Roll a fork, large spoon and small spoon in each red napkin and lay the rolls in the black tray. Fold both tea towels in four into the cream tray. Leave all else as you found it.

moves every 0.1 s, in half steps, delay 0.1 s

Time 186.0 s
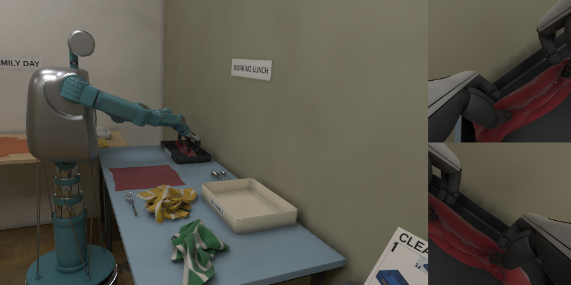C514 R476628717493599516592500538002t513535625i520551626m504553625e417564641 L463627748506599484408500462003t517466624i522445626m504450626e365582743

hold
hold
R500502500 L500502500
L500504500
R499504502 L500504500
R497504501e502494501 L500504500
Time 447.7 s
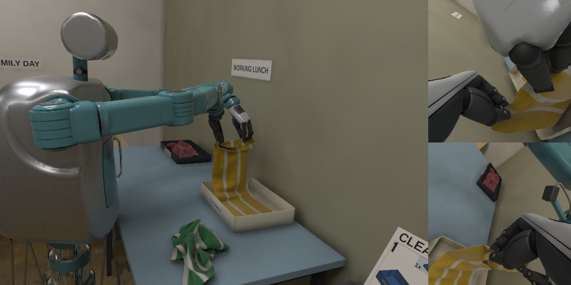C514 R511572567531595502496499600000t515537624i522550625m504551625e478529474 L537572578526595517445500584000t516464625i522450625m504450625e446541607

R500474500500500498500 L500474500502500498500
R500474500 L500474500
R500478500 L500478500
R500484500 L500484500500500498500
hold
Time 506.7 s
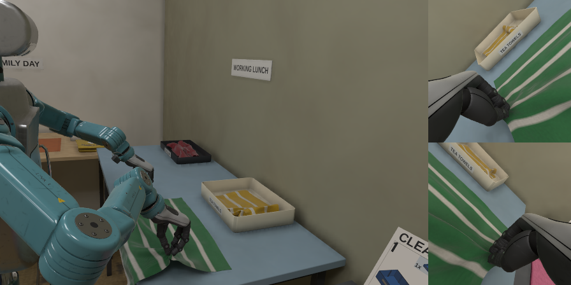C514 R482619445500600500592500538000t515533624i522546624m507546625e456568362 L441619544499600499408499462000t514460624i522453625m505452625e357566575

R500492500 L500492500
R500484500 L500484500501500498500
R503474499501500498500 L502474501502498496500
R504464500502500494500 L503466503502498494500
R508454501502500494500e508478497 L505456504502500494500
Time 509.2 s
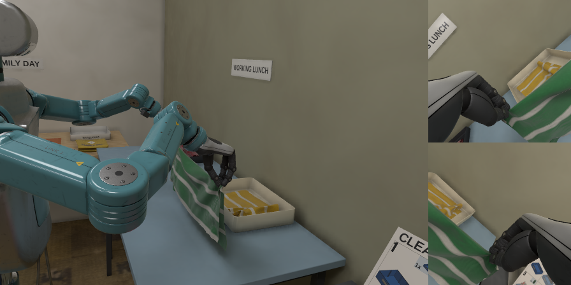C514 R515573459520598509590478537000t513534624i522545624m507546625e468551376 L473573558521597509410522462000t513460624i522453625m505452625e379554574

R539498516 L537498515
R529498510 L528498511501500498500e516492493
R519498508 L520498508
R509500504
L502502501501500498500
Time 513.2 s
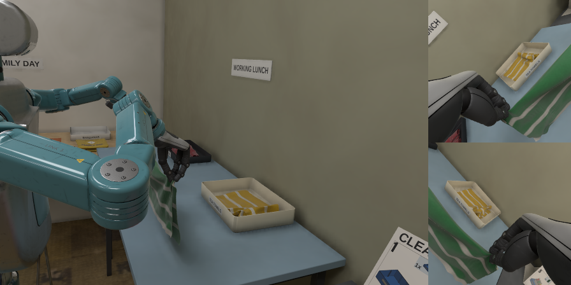C514 R477573459506600504584493554000t513534624i522545624m508546625e468549375 L436573559507600502403507478000t513460624i522453625m505451625e343544581

R457510495496500505500 L457508495500500506500
R467508497498500504500 L467508497498500504500
R477506499498500504500 L477506497498500504500
R487502499 L487502499t505475489
hold
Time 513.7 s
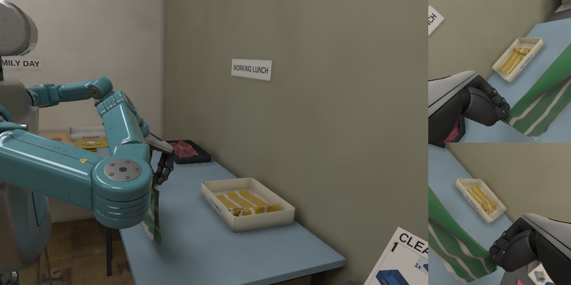C514 R469575458503600502584497554000t513534624i522545624m508546625e468550377 L428575558504600501402504478000t513460624i522453625m505451625e336540580

L500500500
hold
hold
R504506502 L504508502
R507514503500502500500 L507514503500498500500
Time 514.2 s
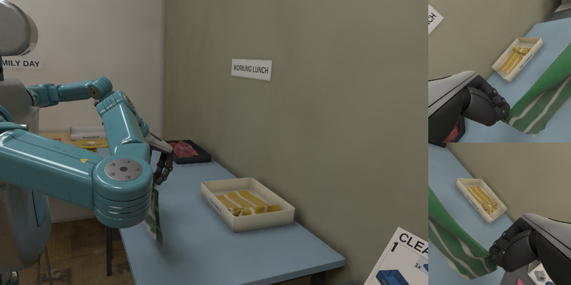C514 R469575458503600502584497554000t513534624i522545624m508546625e468550377 L428575558503600501402503478000t513460624i522453625m505451625e336540580

R511524505500504500500 L511524505500496500500
R517530507500504500500 L517530507500494500500
R526536511500504500500 L526534511
R536536513 L533536514499498502500
R539534516499502502500 L541534517
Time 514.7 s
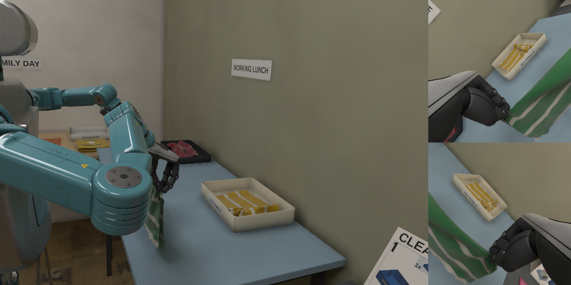C514 R475583461502600502586497551000t513534624i522545624m508546625e467555377 L433583560503600500403503475000t513460624i522453625m505451625e341545581

R543532517 L543530517e539522499
R543532517499500502500 L543530517502498501500e539520499
R541532517499502502500 L543532517501496503500
R541534517500506500500 L543534517499494502500
R541534517500508500500 L541534517500492500500
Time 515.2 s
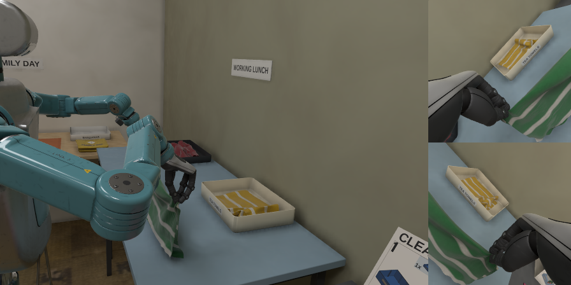C514 R486592465500600500587499549000t513534624i522545624m508546625e467558380 L445592565501600500404501472000t513460624i522453625m505451625e351551580

R539536516500510500500e501508520 L539536516500490500500
R539536516500510500500 L539536516500490500500
R539536516500510500500 L539538516500490500500
R537538515500508500500 L537538515502490501500
R537538515500508500500 L537538515502492501500
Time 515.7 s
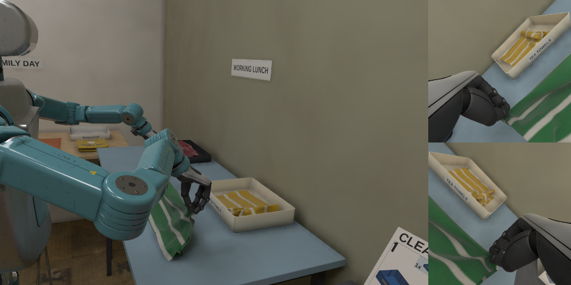C514 R495601469500600500591500542000t513534624i522545624m508546625e467560385 L454601568500600500406500465000t513460624i522453625m505451625e359557578

R537538515500506500500 L537538515500494500500
R535540514499504502500 L534540516499496502500
R535542514 L534540516
R535540514499500502500 L535540514499500502500
R533540514 L535540514
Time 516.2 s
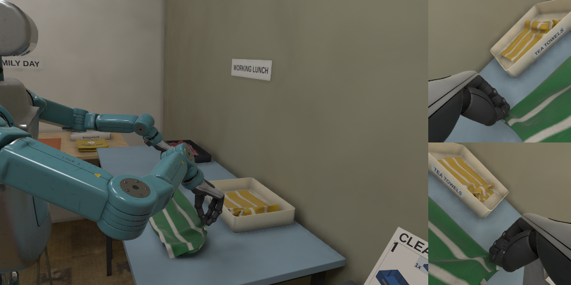C514 R506612473498600499592502538000t513534624i522545624m508546625e466565393 L464612573498600499408498461000t513460624i522453625m505451625e370563574

R533540514499500502500 L535540514499500502500
R535540514 L535540514
R537540515499500502500 L537538515499500502500
R537538515498500504500 L537536515499500502500
R533530514 L533530514498500504500
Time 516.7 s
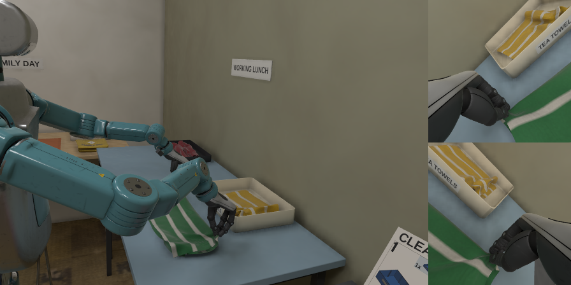C514 R514622477496600498592505539000t513534624i522545624m508546625e465567400 L473622576496600498408496462000t513460624i522453625m505451625e378566569

R530524512499500502500 L530526512
R522518509499500502500 L522518509501500503500
R517512507499500502500 L517512507501500503500
hold
hold
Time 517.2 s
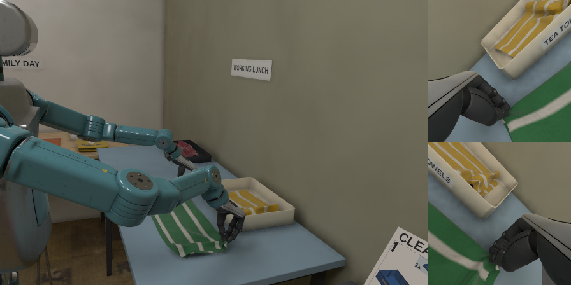C514 R520627480493600497592508538000t513534624i522545624m508546625e464567409 L479627579493600498408493462000t513460624i522453625m505451625e388567563

hold
hold
hold
Rt504523491i498488494m497493496 Lt505479491i497513493m500506496
Rt503510496i499502499m497504499 Lt503493497i499500499m499495499
Rt503496500i500517502m498519502 Lt502510500i500482502m499485500
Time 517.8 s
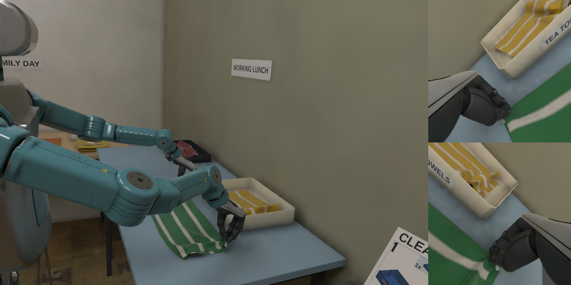C514 R520627479493600497592507538000t512534624i520546624m505546625e464567409 L479627579493600498408493462000t513459623i523453625m505450625e388567563

R502500501t503490501i501521502m500522501 Lt502517501i500480501m499485500
Rt502486501i501522500m500517500 Lt503519501i499480499m500484500
Rt500491501i500511500 Lt501511501i499490499m500491500
Rt500497500m500503500 Lt500503501i499497500m500496501
hold
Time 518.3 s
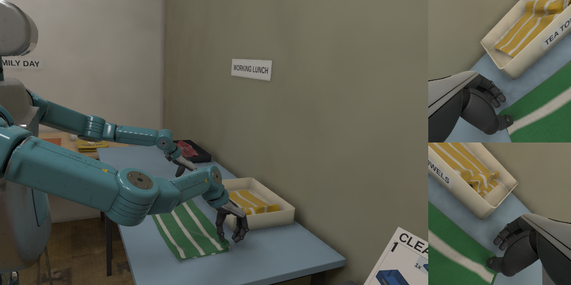C514 R520627479493600497592507538030t515524624i521570625m504568625e464567409 L479627579493600498408493462030t515476624i522430625m504431625e388567563

Ri500499500 Lt500499500
hold
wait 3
R498494499 L500492500
R498486499500498500500e506488490 L498482499498504499500
R499474497501494498500e509484484 L496470500499506497500
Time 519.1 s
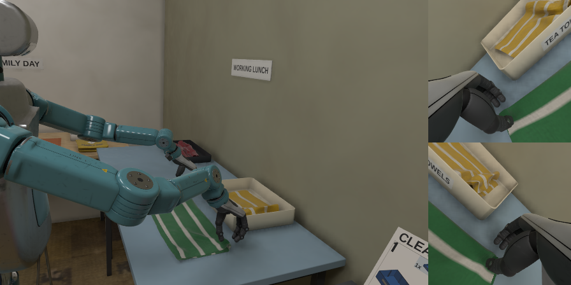C514 R520626480493600497592507539030t515524624i521569626m504569625e464567409 L479626579493600498408493462030t515476624i521431626m504431626e388567564

R497468497501492498500 L493464501501508498500
R493464497503488499500 L491460501502514496500
R491462496501486498500 L489462500502520496500
R490462498501484498500 L489464500501522498500
R488466497501482498500 L488466502499522497500e484480517
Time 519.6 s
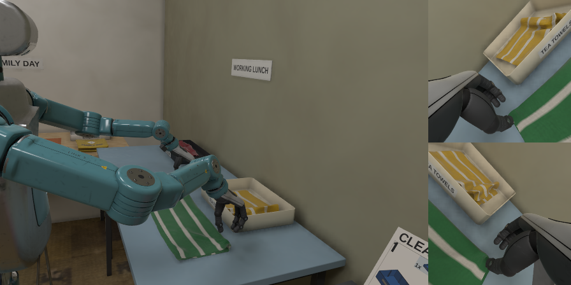C514 R518616479496600497587505549030t515524624i521569626m504569625e466563402 L476616579496600499403496476030t515476624i521431626m504431626e383563568

R487470495503482499500 L488470504499520497500
R486472497503482499500 L486474503501522498500
R486474497501482498500 L486476503501522498500
R484476496501482498500 L487478505499522497500
R483480495503482499500 L484482507499522497500
